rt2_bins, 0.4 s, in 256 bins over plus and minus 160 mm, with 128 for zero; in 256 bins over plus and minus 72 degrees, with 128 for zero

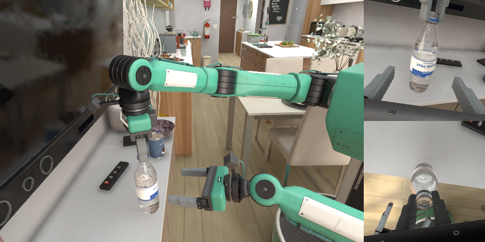R 788 -338 905, 0 -1 -100, -33 -94 1, 24. L 728 -260 821, 58 -79 -17, -81 -59 0, 95. Camera 968 92 1214, -53 -73 -44, -80 60 -3

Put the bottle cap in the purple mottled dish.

0 128 128 128 128 128 128 219 128 127 128 128 128 128 35
